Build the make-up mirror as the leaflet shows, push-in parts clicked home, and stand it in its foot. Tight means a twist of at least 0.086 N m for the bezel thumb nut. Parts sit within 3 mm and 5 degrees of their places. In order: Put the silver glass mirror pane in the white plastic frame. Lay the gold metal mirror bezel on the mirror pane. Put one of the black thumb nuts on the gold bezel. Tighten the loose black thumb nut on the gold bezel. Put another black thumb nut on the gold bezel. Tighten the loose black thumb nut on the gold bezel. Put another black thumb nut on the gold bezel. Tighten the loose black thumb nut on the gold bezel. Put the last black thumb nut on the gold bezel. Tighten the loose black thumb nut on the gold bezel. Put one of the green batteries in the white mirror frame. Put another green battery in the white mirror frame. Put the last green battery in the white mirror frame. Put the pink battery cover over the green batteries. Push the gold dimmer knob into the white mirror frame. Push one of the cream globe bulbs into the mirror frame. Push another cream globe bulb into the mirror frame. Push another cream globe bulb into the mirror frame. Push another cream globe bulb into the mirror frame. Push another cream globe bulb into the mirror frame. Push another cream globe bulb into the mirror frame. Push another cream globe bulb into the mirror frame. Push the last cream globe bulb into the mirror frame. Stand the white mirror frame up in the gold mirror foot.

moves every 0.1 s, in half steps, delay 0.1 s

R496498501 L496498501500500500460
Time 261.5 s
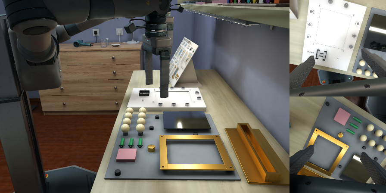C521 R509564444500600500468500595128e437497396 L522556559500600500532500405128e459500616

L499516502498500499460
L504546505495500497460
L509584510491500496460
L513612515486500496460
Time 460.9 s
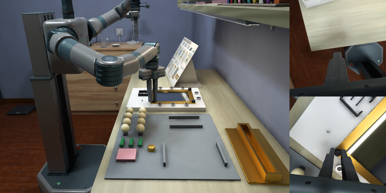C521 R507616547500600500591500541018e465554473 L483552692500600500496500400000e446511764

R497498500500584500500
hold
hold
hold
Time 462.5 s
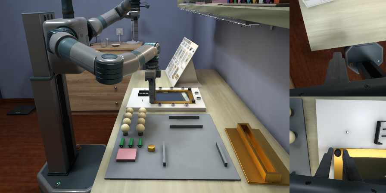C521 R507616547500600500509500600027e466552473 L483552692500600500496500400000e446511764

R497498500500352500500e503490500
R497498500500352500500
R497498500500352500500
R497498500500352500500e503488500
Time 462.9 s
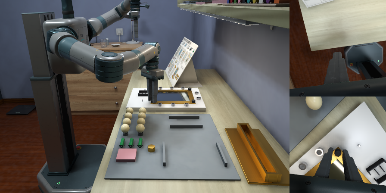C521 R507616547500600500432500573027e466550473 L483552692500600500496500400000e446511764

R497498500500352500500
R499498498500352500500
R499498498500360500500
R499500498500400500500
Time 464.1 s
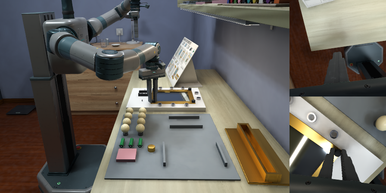C521 R507616547500600500408500461018e466548473 L483552692500600500496500400000e446511764

R497498500500634500500
R497498500500638500500
R498498501500640500500
R498498501500642500500e501506502
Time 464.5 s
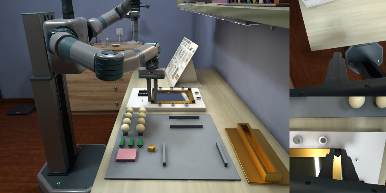C521 R507616547500600500404500530018e466549473 L483552692500600500496500400000e446511764

R500498500500642500500
R500498500500640500500
R499498498500640500500
R499498498500640500500
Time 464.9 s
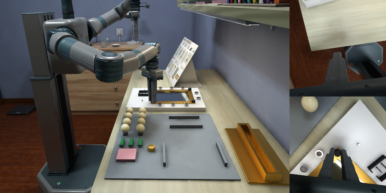C521 R507616547500600500455500589018e466550473 L483552692500600500496500400000e446511764

R499498498500638500500
R499498498500622500500e500504500
R499498498499602498500
R499498498499578498500
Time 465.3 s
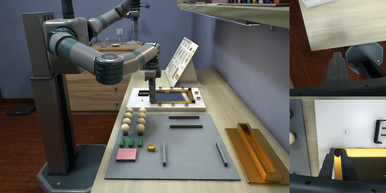C521 R507616547500600500529500596018e465552473 L483552692500600500496500400000e446511764

R499498498499560498500
R499498498500544500500
R499498498500532500500
R499498498500520500500
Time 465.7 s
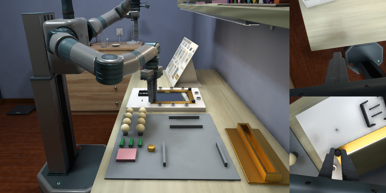C521 R507616547500600500563500577018e465552473 L483552692500600500496500400000e446512764

hold
R497498500
hold
hold
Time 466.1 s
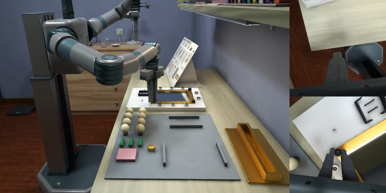C521 R507616547500600500570500572018e465553473 L483552692500600500496500400000e446512764

R497498500500518500500
R497498500500534500500
R497498500500532500500
R499498498500520500500
R499498498
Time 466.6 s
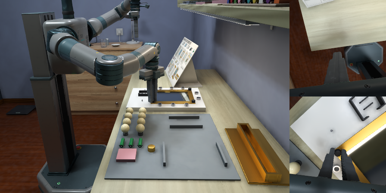C521 R507616547500600500578500562018e465553473 L483552692500600500496500400000e446512764

hold
hold
R499498498500510500500
R499498498500518500500
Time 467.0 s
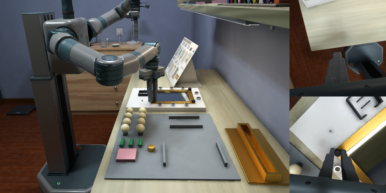C521 R507616547500600500580500560018e465553473 L483552692500600500496500400000e446512764

R499498498500518500500
hold
hold
hold
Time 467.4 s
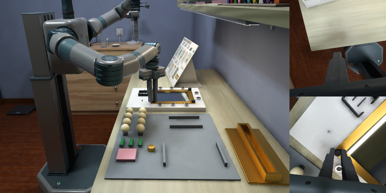C521 R507616547500600500585500553018e465553473 L483552692500600500496500400000e446512764

hold
R497498500500514500500
R497498500500526500500
R497498500500526500500
hold
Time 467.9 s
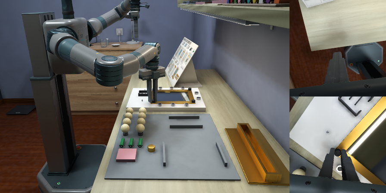C521 R507616547500600500589500546018e465554473 L483552692500600500496500400000e446512764

hold
hold
hold
R497498500500496500511
R497498500500490500500
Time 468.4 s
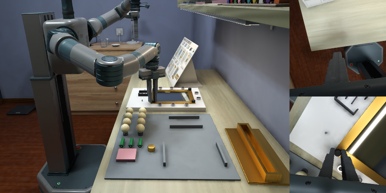C521 R507616547500600500591500542018e465554473 L483552692500600500496500400000e446512764

hold
hold
hold
hold
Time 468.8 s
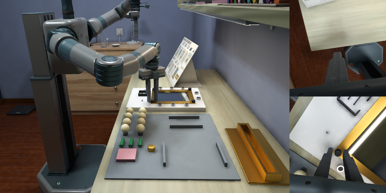C521 R507616547500600500589500546029e465554473 L483552692500600500496500400000e446512764

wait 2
R498470497
R496444491500494500496
R486430465499472498500
R476438435500444500500e452460453
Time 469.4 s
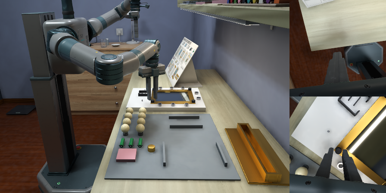C521 R507611547500600500588500547025e465552473 L483552692500600500496500400000e446512764

R463460402500420500500e422464434
R459478383500404500500
R453494372500396500500
R454498369500392500500
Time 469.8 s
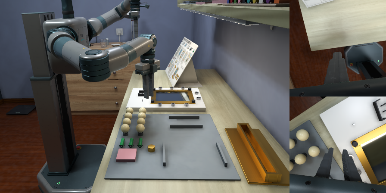C521 R501605531500600500559500581025e455546464 L483552692500600500496500400000e446511764

R452498371500390500500
R452498371498390501500
R452498371497390500500
R452498371497392500500
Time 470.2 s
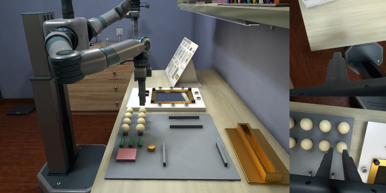C521 R494605510500600500502500600025e435544452 L483552692500600500496500400000e446511764

R453498372499392498500
R454498374500394500500
R454498374498394501500
R454498377497396500500
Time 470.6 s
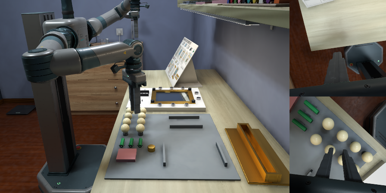C521 R487605489501600501444500583025e415541446 L483552692500600500496500400000e446511764

R454500377497396500500
R454500377499396498500
R459512386499402498500
R463530398499410498500
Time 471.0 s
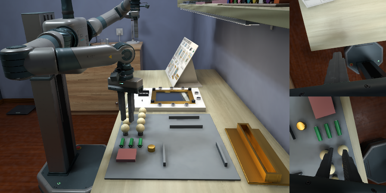C521 R480605468500600501408500538025e399537444 L483552692500600500496500400000e446511764

R472550426497434500500
R483560458
R492550483
R496530495
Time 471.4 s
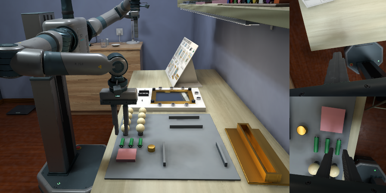C521 R476613457500600500400500505025e392535444 L483552692500600500496500400000e446511764

hold
R498500501500500500500
hold
hold
R498510501
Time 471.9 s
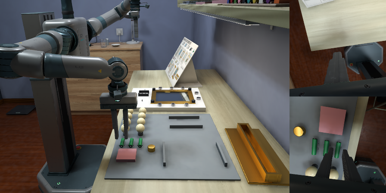C521 R476616456500600500400500504025e392536444 L483552692500600500496500400000e446511764

R498522501
R498530501
R500528503
R500518503
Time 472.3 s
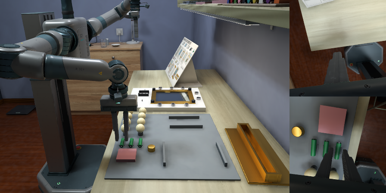C521 R476619456500600500400500504025e392536444 L483552692500600500496500400000e446511764

hold
R498502501
hold
R498498501500500500475
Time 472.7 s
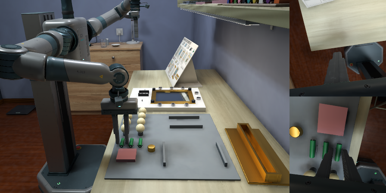C521 R476621456500600500400500504025e393537444 L483552692500600500496500400000e446511764

hold
R498498501
hold
hold
hold
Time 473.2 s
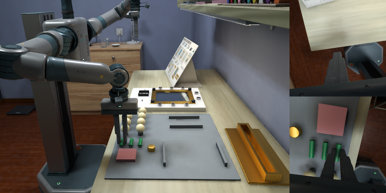C521 R476621456500600500400500504013e393537444 L483552692500600500496500400000e446511764

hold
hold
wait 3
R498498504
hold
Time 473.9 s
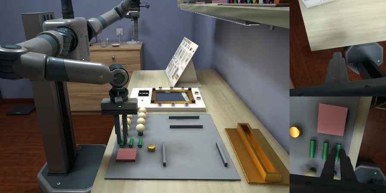C521 R476621456500600500400500504013e393537444 L483552692500600500496500400000e446511764

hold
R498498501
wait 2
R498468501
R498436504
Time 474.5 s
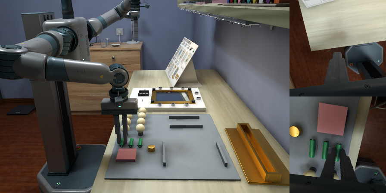C521 R476621457500600500400500504013e393537444 L483552692500600500496500400000e446511764

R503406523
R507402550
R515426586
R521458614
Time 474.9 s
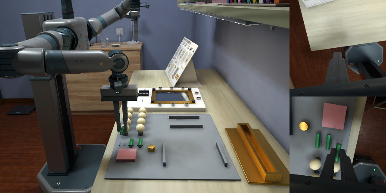C521 R477608461501600500400501504014e392535444 L482552692500600500496500400000e446511764

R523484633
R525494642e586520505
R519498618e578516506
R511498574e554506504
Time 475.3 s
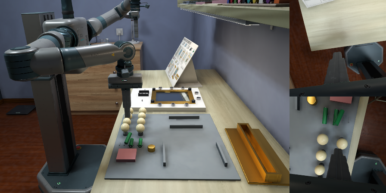C521 R481604482500600500400500504000e402538444 L483552692500600500496500400000e446511764

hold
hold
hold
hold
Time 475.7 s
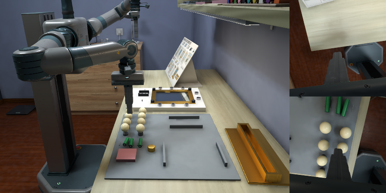C521 R482604489500600500400500504000e409539445 L483552692500600500496500400000e446511764

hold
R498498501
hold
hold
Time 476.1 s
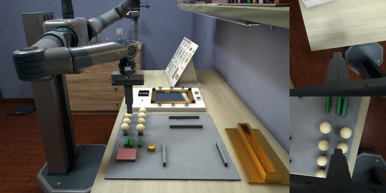C521 R482604489500600500400500504000e409539445 L483552692500600500496500400000e446511764

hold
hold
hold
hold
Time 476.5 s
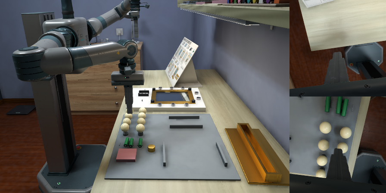C521 R482604489500600500400500504000e408539445 L483552692500600500496500400000e446511764

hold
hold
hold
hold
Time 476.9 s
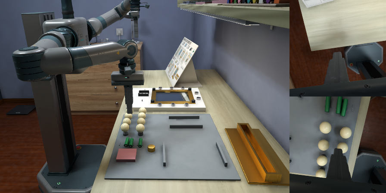C521 R482604489500600500400500504000e408539445 L483552692500600500496500400000e446511764

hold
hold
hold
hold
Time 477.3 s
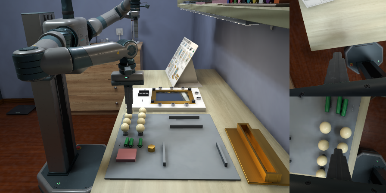C521 R482604489500600500400500504000e408539445 L483552692500600500496500400000e446511764

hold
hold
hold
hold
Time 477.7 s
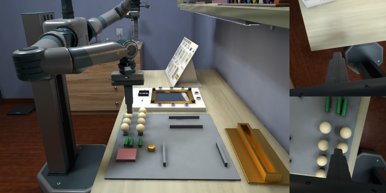C521 R482604489500600500400500504000e408539445 L483552692500600500496500400000e446511764

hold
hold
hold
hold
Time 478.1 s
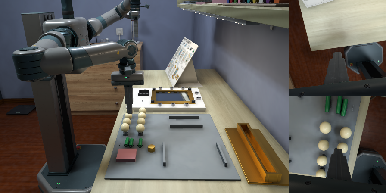C521 R482604489500600500400500504000e408539445 L483552692500600500496500400000e446511764

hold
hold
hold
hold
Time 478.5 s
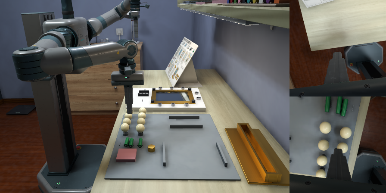C521 R482604489500600500400500504000e408539445 L483552692500600500496500400000e446511764

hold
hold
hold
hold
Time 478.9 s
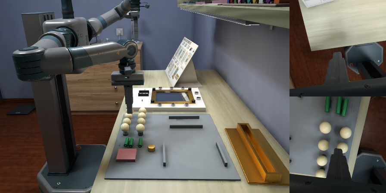C521 R482604489500600500400500504000e408539445 L483552692500600500496500400000e446511764

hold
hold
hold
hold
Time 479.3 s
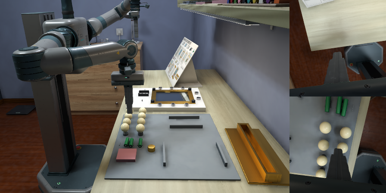C521 R482604489500600500400500504000e408539445 L483552692500600500496500400000e446511764

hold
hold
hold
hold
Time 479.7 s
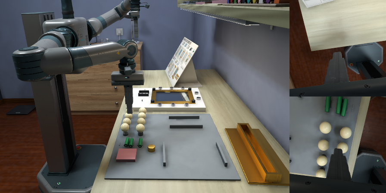C521 R482604489500600500400500504000e408539445 L483552692500600500496500400000e446511764

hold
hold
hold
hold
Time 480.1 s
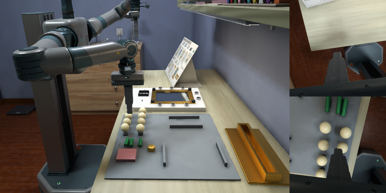C521 R482604489500600500400500504000e408539445 L483552692500600500496500400000e446511764

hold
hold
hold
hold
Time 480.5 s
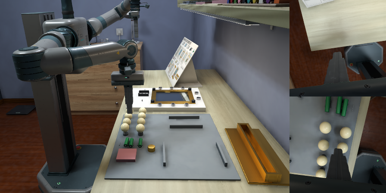C521 R482604489500600500400500504000e408539445 L483552692500600500496500400000e446511764

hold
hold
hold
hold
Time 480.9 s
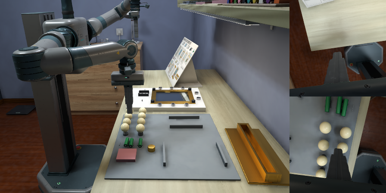C521 R482604489500600500400500504000e408539445 L483552692500600500496500400000e446511764

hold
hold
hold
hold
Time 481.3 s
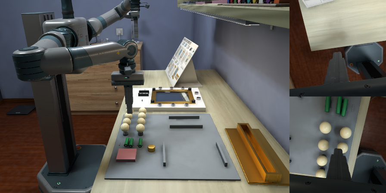C521 R482604489500600500400500504000e408539445 L483552692500600500496500400000e446511764

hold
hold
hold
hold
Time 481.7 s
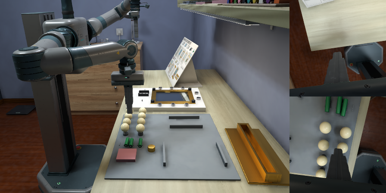C521 R482604489500600500400500504000e408539445 L483552692500600500496500400000e446511764

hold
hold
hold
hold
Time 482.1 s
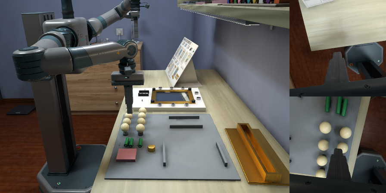C521 R482604489500600500400500504000e408539445 L483552692500600500496500400000e446511764

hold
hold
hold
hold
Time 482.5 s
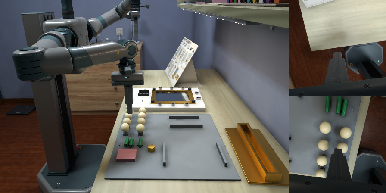C521 R482604489500600500400500504000e408539445 L483552692500600500496500400000e446511764

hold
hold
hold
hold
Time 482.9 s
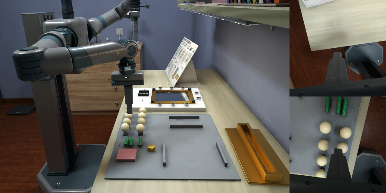C521 R482604489500600500400500504000e408539445 L483552692500600500496500400000e446511764

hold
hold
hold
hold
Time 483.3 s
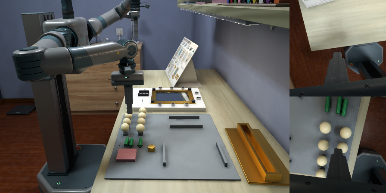C521 R482604489500600500400500504000e408539445 L483552692500600500496500400000e446511764

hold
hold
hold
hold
